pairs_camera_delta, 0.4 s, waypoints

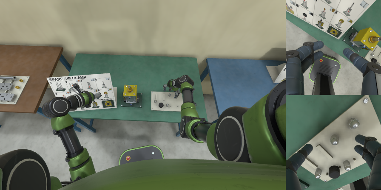R 220 -17 1067, 0 45 89, 82 52 -26, 85, tips 0 -51 145, 12 51 146, -12 51 146. L -275 27 725, -6 6 100, 88 -47 8, 39, tips 0 29 146, 12 -27 146, -12 -28 146. Base. Camera 1001, 0 -45 -89

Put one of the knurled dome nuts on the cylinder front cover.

R: position x=+1 y=+13 z=+23 rotation rx=+0.1 ry=+0.0 rz=+0.0 grip=-38 thumb thumb_x=+0 thumb_y=+21 thumb_z=+0 index index_x=+0 index_y=-20 index_z=+0 middle middle_x=+0 middle_y=-20 middle_z=+0 | L: position x=+0 y=+0 z=+0 grip=+1 thumb thumb_x=+0 thumb_y=+0 thumb_z=+0 index index_x=+0 index_y=+0 index_z=+0 middle middle_x=+0 middle_y=-1 middle_z=+0 | base forward=+0 left=+0 turn_left=+0.0
